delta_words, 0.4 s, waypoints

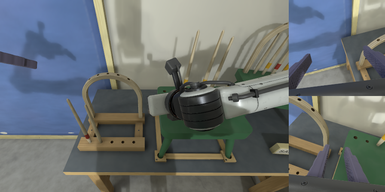R 50 325 349, -17 63 76, 98 0 22, 36. L -413 201 378, 10 65 76, 99 0 -14, 128. Base. Head 0 42. Camera 602, 0 67 74, 100 0 0

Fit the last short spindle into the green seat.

R left 126 down 36 near 60 ccw 13 L right 0 B500500500 E499500
